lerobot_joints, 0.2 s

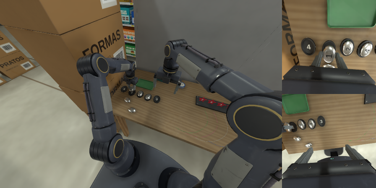R joints -45 40 -4 66 -12 88 44, 441 68 1105, 0 0 -100, 0 -100 0, 110. L joints 13 36 0 81 -23 60 -4, 525 350 905, 0 0 -100, -3 -100 0, 43. Torso joints 491. Camera 43 34 1501, 58 27 -77, 42 -91 0
{"right_j1.pos": -45.0, "right_j2.pos": 39.6, "right_j3.pos": -4.0, "right_j4.pos": 65.9, "right_j5.pos": -12.4, "right_j6.pos": 88.2, "right_j7.pos": 43.6, "right_grip.pos": 100, "left_j1.pos": 13.2, "left_j2.pos": 35.9, "left_j3.pos": 0.1, "left_j4.pos": 81.1, "left_j5.pos": -22.8, "left_j6.pos": 60.4, "left_j7.pos": -4.1, "left_grip.pos": 39, "t1.pos": 491.5}

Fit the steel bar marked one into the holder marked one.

{"right_j1.pos": -45.0, "right_j2.pos": 39.6, "right_j3.pos": -4.0, "right_j4.pos": 65.9, "right_j5.pos": -12.3, "right_j6.pos": 88.2, "right_j7.pos": 43.6, "right_grip.pos": 100, "left_j1.pos": 15.1, "left_j2.pos": 37.9, "left_j3.pos": 1.7, "left_j4.pos": 82.3, "left_j5.pos": -24.7, "left_j6.pos": 57.6, "left_j7.pos": -2.7, "left_grip.pos": 31, "t1.pos": 491.2}
